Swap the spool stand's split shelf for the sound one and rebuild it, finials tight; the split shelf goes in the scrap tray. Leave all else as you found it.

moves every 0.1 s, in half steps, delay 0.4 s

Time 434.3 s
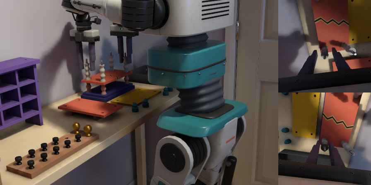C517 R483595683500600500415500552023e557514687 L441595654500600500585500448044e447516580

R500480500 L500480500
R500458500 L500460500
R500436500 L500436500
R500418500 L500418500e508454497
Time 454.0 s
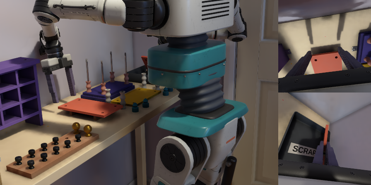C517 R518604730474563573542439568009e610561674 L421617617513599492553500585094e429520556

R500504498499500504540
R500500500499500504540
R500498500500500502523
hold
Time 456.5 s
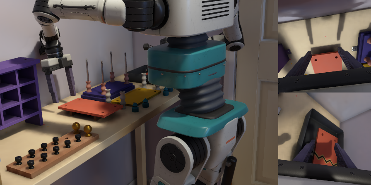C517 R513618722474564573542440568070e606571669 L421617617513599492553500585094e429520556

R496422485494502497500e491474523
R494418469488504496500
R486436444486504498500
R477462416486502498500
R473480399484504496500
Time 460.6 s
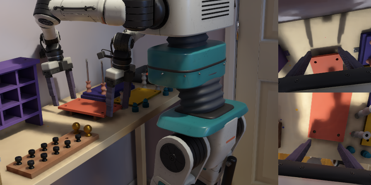C517 R477621583487599509553500585094e512545647 L422621617514599492553500585094e429522556

hold
hold
R493500505 L507500495
R486500510 L513500492
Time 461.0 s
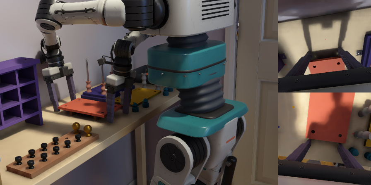C517 R477626583486599509553500585094e513548646 L422626617514599492553500585094e430526557

R487500508 L511500493e498488498
L507500495
R493500505 L508500497
R493496505 L506500497
R493486505 L506490497
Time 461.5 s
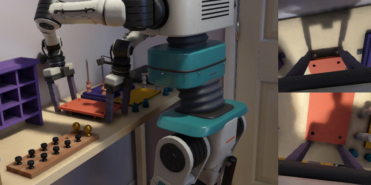C517 R476626584486599509552500585094e513548647 L423626616513599492553500585094e429525556

R493474507 L506476497498498498500
R495456509500496502500 L505458495498496498500
R498442516500492502500 L505444493498492498500
R502432529502484502500e504458531 L501434490500484498500
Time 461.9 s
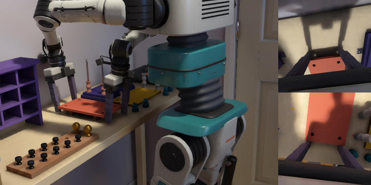C517 R476626584487599508552500585094e513547646 L423626616513599492552500585094e429524556

R507430539502476502500e512450544 L500430486499476496500e494456471
R507432549502470502500 L500432486499470496500
R508434558502468502500 L502438488498468498500
R507438564500466502500 L505442491499466496500
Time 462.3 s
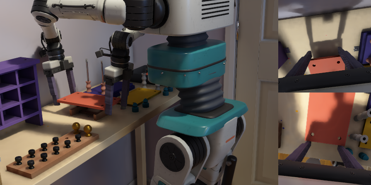C517 R476617585487599507550500587094e513543649 L422617615513599493550500587094e428518553

R507442570500466502500 L507442495501466496500
R504444573502466502500 L512446502501466496500
R503448579502466502500 L515450506499466496500e507466493
R502452585502466502500 L518456513499466496500
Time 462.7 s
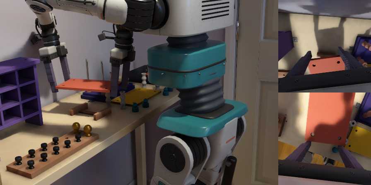C517 R479603594486599504530500595094e518533661 L420602613514599496530500595094e427509547

R502458589502468502500 L522460517498466498500
R500462591502468502500 L523464521498466498500
R497466593502466502500 L525468524501466496500
R495472594500466502500 L528474528501466496500
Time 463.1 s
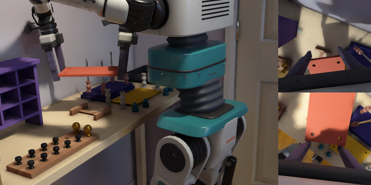C517 R482591610485599500503501600094e531526674 L420591612515599500504499600094e427502542

R493478594500468502500 L532478531500466498500
R493482594501468504500 L534482533500466498500
R491482594501468504500 L536484535501466496500
R489484593502468502500e531492508 L539484538501466496500e508496517
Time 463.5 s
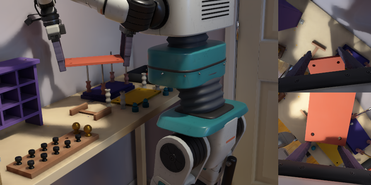C517 R483583630486599496477501597094e547523684 L423583616515599504477500597094e429498542

R488488591502466502500e520492505 L539486538500466498500
R484488589501466504500e510498503 L541488540500466498500
R484488589501468504500e500496500 L543486542502468498500e511488520
R482488586502468502500 L546486545503468496500e521488527
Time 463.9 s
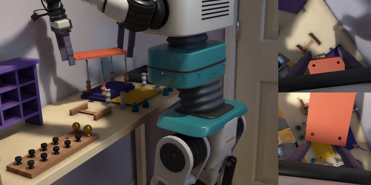C517 R483579651487599492453501588094e559523689 L429579622513599507453500588094e431494545

R481488582502468502500 L544490544503468496500
R483494578500472502500 L544494550502470498500
R486506573502476502500 L539504552502476498500
R489528551502484502500 L529526542500484498500
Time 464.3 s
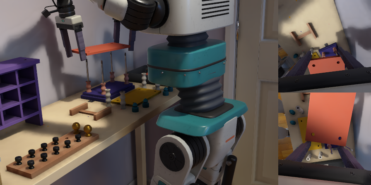C517 R481577672489599488431501573094e562522689 L436576630510599510432499573094e433492550

R493546525502492502500e494512499 L519542527500492498500
R493546507 L512544516503496496500
R494534497 L509534509
R495520493500500502500 L507518505
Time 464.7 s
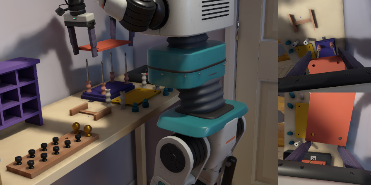C517 R478576690492599486417501556094e557522688 L444576639508599513417499556094e439490558

hold
L505498507
hold
hold
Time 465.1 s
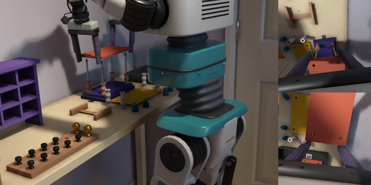C517 R478585694493599487415501552094e556525688 L446585642508599513415500552094e439494562

R497500495 L507500507
R497502495 L507504509
R497508495 L505508507
R495514493 L505512507
hold
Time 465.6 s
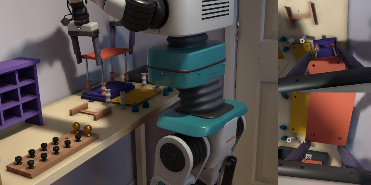C517 R478586694493599487415501552094e556526688 L446586642508599513415500552094e439495562

hold
hold
R497514494 L505512507
R495530493 L505530507e503510508
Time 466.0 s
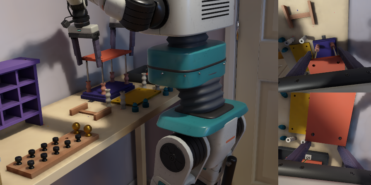C517 R478588695493599487415501552094e556527688 L446588642508599513415500552094e439496563

R495546493 L505546507
R495554493 L505552507
R495560493 L505556507
R495560493 L505558505
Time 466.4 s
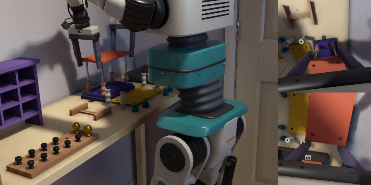C517 R478591694493599487415501552094e557527688 L446591642508599513415500552094e438497563

R495556493e499520496 L505556507
R497550494e501518496 L505550507
R497538492e496514497 L505536505
R495524493 L503522506502500500500
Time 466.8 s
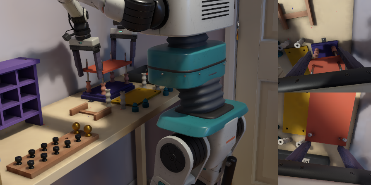C517 R478603695493599487415501552094e557533687 L446603642508599513415500552094e438502566

R495510493 L503510506
hold
hold
hold
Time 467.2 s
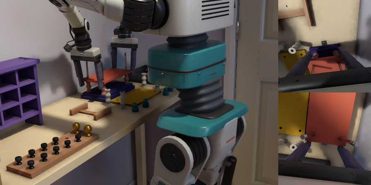C517 R478613695492599487415500552094e556537686 L446612642508599513415501552094e438508568

R500500500 L500500498
R505494507 L495498489
R507470509 L493488491
R503446505500500500460 L496472497500500500460
R510436497502500498460 L502448500500500500460e503464490
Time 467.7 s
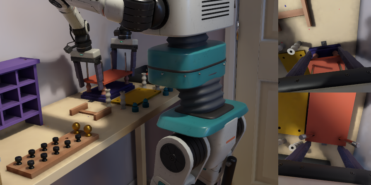C517 R478613695492599487415500552094e556537686 L446613642508599513415500552094e438509569

R524438489505500497460 L502428498500500500460e504452484
R545456478505500497500 L507416493e505446478
R565478469505500497466 L516414486500500500468
R580492460505500497500 L529420478
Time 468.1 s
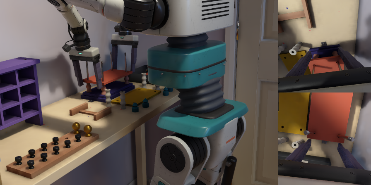C517 R479607696492599487415500552094e557535687 L445610641508599514415500552094e437507566

R589498456505500495500 L543434464498504500500
R593502454507500495500 L564458446494522503500
R593504454507500495500e575490498 L576488434489542507500e512466486
R582510461505500495500 L562536444489550509500e511492512
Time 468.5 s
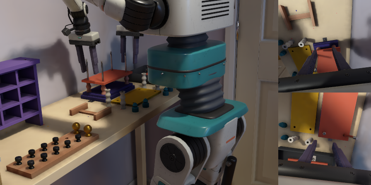C517 R488597691494599491415500552054e567530690 L447593640508599514415499552054e438495561

R565520469503500494500 L539580463491550509500e507524535
R543540480503500494500 L517604482491548509500e505546551
R524550489503500494500 L503604492493546509500e507554553
R511538495 L500568498495528505500
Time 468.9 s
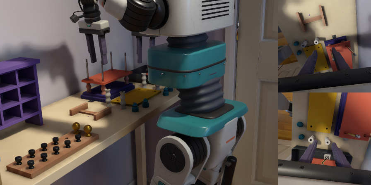C517 R509597681496600497415499553052e586529691 L460583628507599509425499566052e440485555

R502520498 L500530500
R500508500 L498508500
hold
R500500500
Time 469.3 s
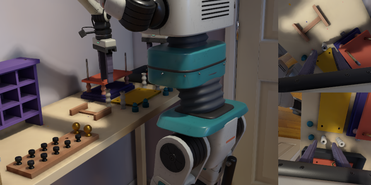C517 R519605677500600500415500553052e593530690 L465603623501600501454500589052e441493565

hold
R500502500 L500502500
R500510500 L500510500
R500520500 L500520500
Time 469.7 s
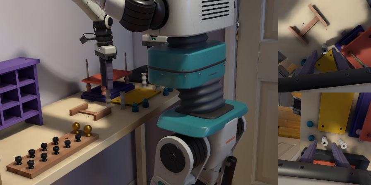C517 R519607676500600500415500553052e593531689 L465607623500600500457500590052e441496567

R500530500 L500530502
R500538500 L502536502
R498534498 L502534500
R498524498 L500526500
R500512500 L500512500e496512501
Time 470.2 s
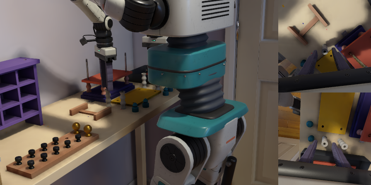C517 R519610676500600500415501553052e593532689 L465610623500600500457500590052e441497567

L500504500e496508499
Le498500498
hold
R500500500500500500460 L500498500500500500460
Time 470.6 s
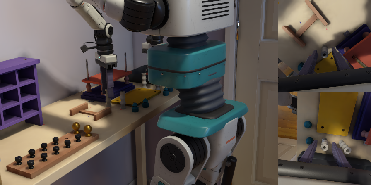C517 R519617676500600500415501553052e592535689 L465617623500600500457500590052e441502570

R500500500500500500460 L500498500500500500460
R500500500500500500460 L500500500500500500460
L500500500500500500461
R500500500500500500467
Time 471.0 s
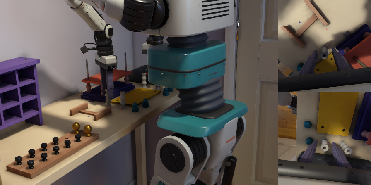C517 R519617676500600500415501553052e592535689 L465617623500600500457500590052e441503570

hold
R500498500
R500490500 L500490500
R498476500 L500476500
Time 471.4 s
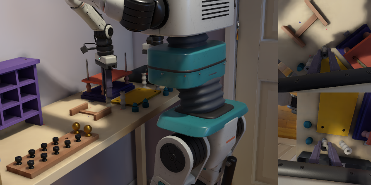C517 R519617676500600500415501553022e592535689 L465617623500600500457500590022e441503570

R496446499 L498442502
R492418501 L497410504
R483402504 L493392507
R473398504e473462506 L488386514e508446471
R459400506 L480384526
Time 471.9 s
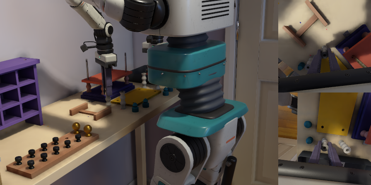C517 R519615676500600500415500553022e592534689 L465614623500600500457500590022e441501569

R446404509 L473388535
R434412511 L463398547
R426418512 L453410560
R419426515 L444428573500500502500
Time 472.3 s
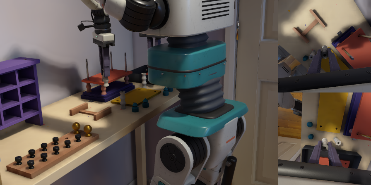C517 R515594677500600500415500553022e589527690 L464592625500600500457500590022e441490562

R417436515 L439446580e536522561
R428454512502500502500 L441470575e539530566
R442476510 L451496562e536540561
R462508509 L468528542e522542543
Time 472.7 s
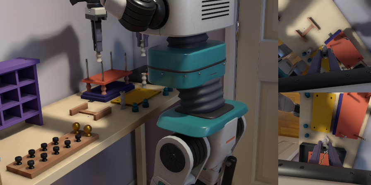C517 R504576679501600499415501553022e574520691 L457571634501600500457500590022e444486563

R479534505 L483552524e507536523
R492538501 L490550511
R498530500 L497534504
L500516500
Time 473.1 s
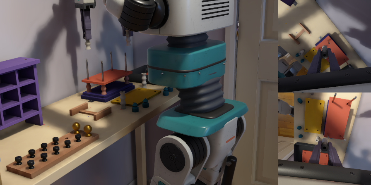C517 R486563682501600499415501553022e558515688 L443561651501600499457501590022e452493577

R500504500
hold
L500500500
hold
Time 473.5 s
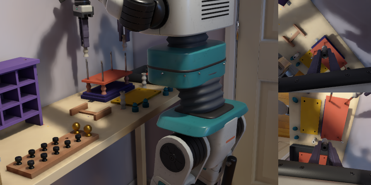C517 R483570682500600500415500553022e556518688 L441570654500600500457500590022e452499580

R502504500 L500504500
R502508500 L500506502
R502512500 L500512502
R500514500 L500516500
R500510500
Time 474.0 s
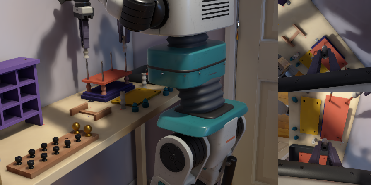C517 R483571682500600500415500553022e556518688 L441571654500600500457500590022e452499580

hold
L500500500
hold
R500502500 L500504500
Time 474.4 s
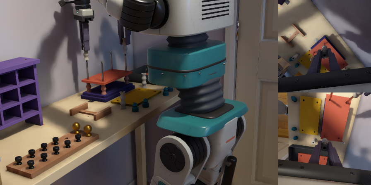C517 R483573682500600500415500553022e557519688 L441573654500600500457500590022e452501580

R500510500 L500512500
R500524500 L500524500
R500548500e504516503 L500546500
R500570500e506522503 L500566500
R500600502 L498578502
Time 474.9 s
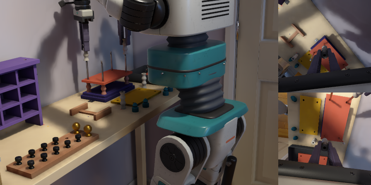C517 R483574682500600500415500553022e557520688 L441574654500600500457500590022e451501580

R500588502 L498576502e499534506
R502550500 L500548500
R502526498 L500526500
R500512500 L500512500
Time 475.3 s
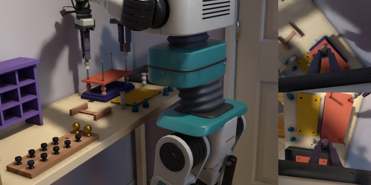C517 R483585682499600500415499553022e558522688 L441586654500600500457500590021e450505580

L500504500
R500500500
hold
R500500500500500500530 L502502500500500500531
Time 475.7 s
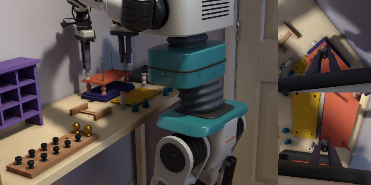C517 R483595682500600500415500553022e558528688 L441595654500600500457500590021e450511582

hold
L500502500
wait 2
R500500500
R500498500 L500498500
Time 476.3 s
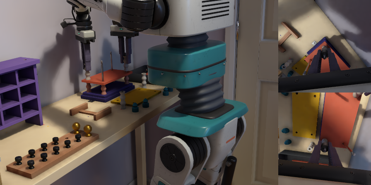C517 R483596682500600500415500553022e558528688 L441595654500600500457500590021e450511582

R500488500 L500488500
R500474500 L500470500
R502450500 L500432500500504500500
R506428501 L503400496500508500500
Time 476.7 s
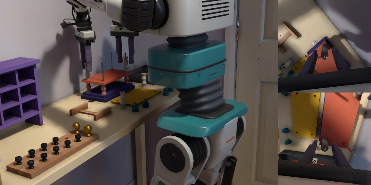C517 R483596682500600500415500553052e558528688 L441596654500600500457500590052e450511582

R516420502 L514398484500508500500e499438478
R526424504 L531420468500506500500e493432465
R537448507 L551462448500506500500e480440451
R543476508 L566500432498508498500e473454444
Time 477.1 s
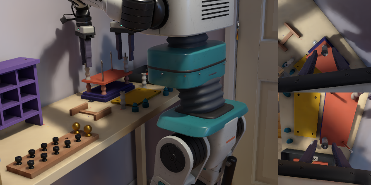C517 R483589682500600500415500553052e558526688 L441588654500600500458500591052e450507581

R549506509 L575526421498508498500e475462446
R553530509 L582542414500508500500e480468451
R547558508 L587550411498508500500e487478462
R538580505 L587554411498508498500e493484475
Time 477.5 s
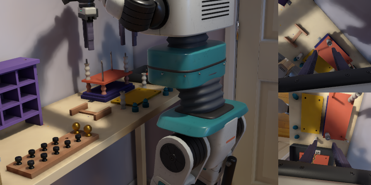C517 R488574683499600500415499553052e563520689 L448571647499600501464499593052e448493573

R526592504 L577570422498510498500e497496492
R516594502 L566588432498510498500e502512514
R508586503 L545600454498508498500e504528531
R504574503 L524598475498508498500e503540539
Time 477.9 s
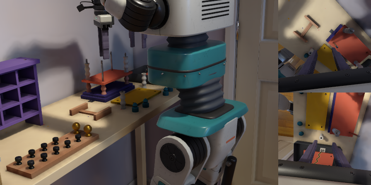C517 R499580685500600500415500553052e574523691 L466579629499600501470499595052e444486562

R500550500 L510570489
R500526500 L502534498
L500510500
R500502500 L500502500
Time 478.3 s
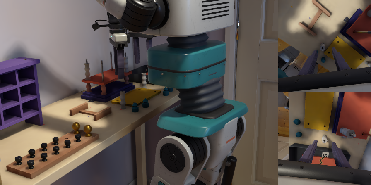C517 R504600686500600500415500553052e578530691 L480597615499600501476499597052e444487564

hold
hold
R500508500 L500510500
R500520500 L500522500
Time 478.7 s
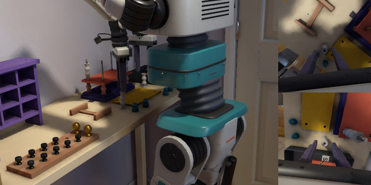C517 R504607686500600500415500553052e578533691 L481607613500600500478500598052e444492568

R500532500 L500532500
R500538500 L500536502
R500534500 L500532500
R500524500 L500524500
R500512500 L500512500
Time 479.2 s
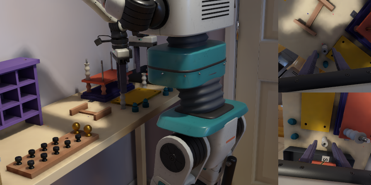C517 R504610686500600500415500553052e578534690 L481610613500600500478500598052e444494569

L500504500
hold
hold
R500500500500500500460 L500500500500500500460
